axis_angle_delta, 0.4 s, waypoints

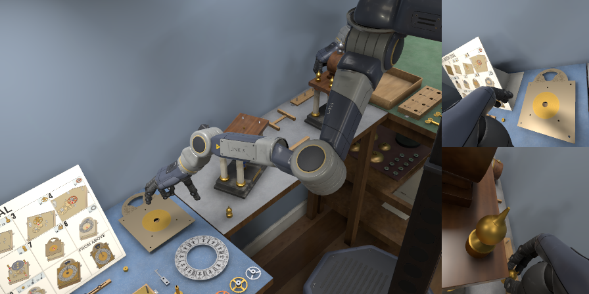R 447 -380 922, -1 1 -100, 73 68 0, 11, tips 15 33 125, 24 58 126, 6 59 125, -10 40 59, -21 40 53. L 468 506 993, 0 0 -100, -87 -49 0, 96, tips 13 16 122, 22 -115 120, 4 -116 123, -14 -114 119, -21 -38 54. Base. Camera -210 1108 1889, 49 -60 -63, -80 -59 -7

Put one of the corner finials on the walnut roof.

right position: 0.0 6.2 7.8; rotation: 0.11 -0.03 0.99 6.1; gripper: 0.0; thumb: 0.1 1.8 -0.6; index: -0.2 -0.9 -0.3; middle: 0.0 -0.7 -0.3; ring: -0.1 0.2 -0.3; little: 0.0 0.1 -0.1
left position: 0.0 0.0 0.0; thumb: -0.1 0.0 0.0; index: 0.0 -0.2 -0.1; middle: 0.0 -0.1 0.0; ring: 0.0 0.0 0.0; little: 0.0 0.1 0.1
base: 0.0 0.0 0.0
